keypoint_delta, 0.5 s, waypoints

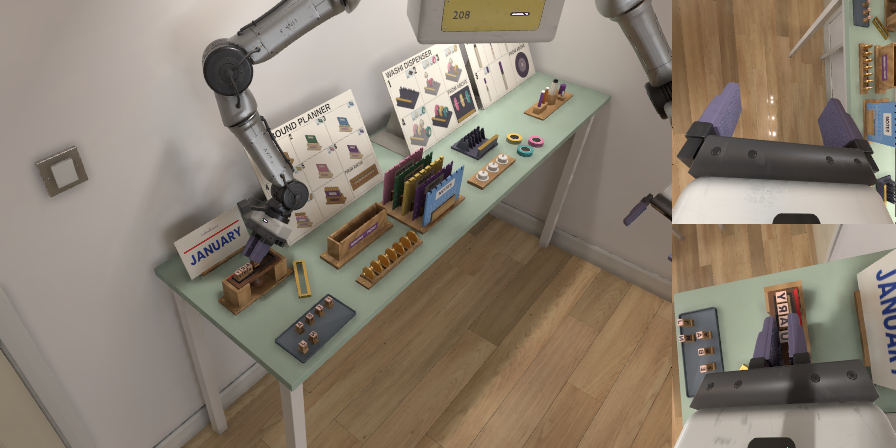R -197 911 936, -50 66 -56, -74 0 67, 13. L 630 725 798, -66 68 -32, -58 -19 79, 94. Camera 1024, 0 66 75, 100 0 0

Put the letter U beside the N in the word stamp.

R498511498490499510509499492 L500500500
